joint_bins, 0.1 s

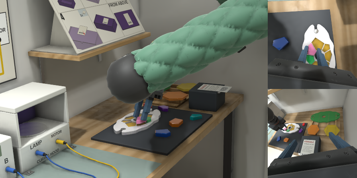R joints 104 -9 143 144 145 102 -156, 496 -382 188, 77 24 -59, 21 -97 -11, 110. L joints 63 19 -91 100 -132 103 142, 685 -33 47, 20 35 -92, 87 -49 0, 30. Torso joints 798. Camera 175 1313 578, 35 -89 -29, -93 -35 -4

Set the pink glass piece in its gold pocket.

128 128 128 128 128 128 128 255 128 128 128 128 128 128 128 1 128
